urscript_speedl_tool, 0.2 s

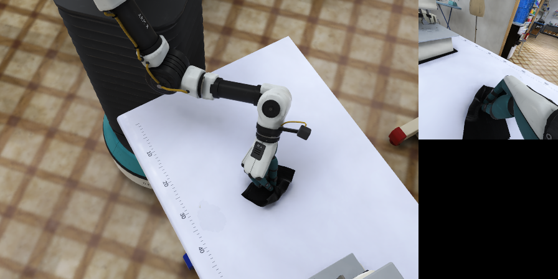R 132 1177 431, 31 91 -28, -68 0 -74, 0, tips 15 39 125, 17 51 126, 6 45 63, -10 43 56, -22 42 51. Camera 1193, -2 90 43, 100 2 0

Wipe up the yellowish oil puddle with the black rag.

speedl(in_tool([0.037, -0.094, 0.015, 0.05, 0.00, -0.14]), a=5)
rq_move(255)
set_thumb([0.000, 0.000, 0.000])
set_index([0.000, 0.000, 0.000])
set_middle([0.000, 0.000, 0.000])
set_ring([0.000, 0.000, 0.000])
set_little([0.000, 0.000, 0.000])
